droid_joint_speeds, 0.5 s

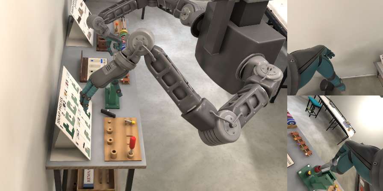R joints 20 84 -36 99 -82 111 12, 307 -505 310, -3 16 -99, -100 2 3, 11, tips 15 29 124, 15 65 125, 7 45 63, -10 43 56. L joints 84 28 -48 87 51 -102 40, 633 160 642, 0 0 -100, -100 0 0, 96, tips 15 12 123, 21 -106 124, 4 -106 125, -13 -107 122. Torso joints 545. Base. Camera 911 862 1319, -39 -65 -65, -90 42 12

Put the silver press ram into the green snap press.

[-0.04, -0.10, -0.05, -0.08, -0.12, -0.08, -0.03, 1.00, 0.000, 0.000, 0.000, 0.000, 0.000, 0.000, 0.000, 0.000, 0.000, 0.000, 0.000, 0.000, 0.00, 0.00, 0.00, 0.00, 0.00, 0.00, 0.00, 0.00, 0.000, 0.000, 0.000, 0.000, 0.000, 0.000, 0.000, 0.000, 0.000, 0.000, 0.000, 0.000, 0.000, 0.000, 0.000, 0.000]
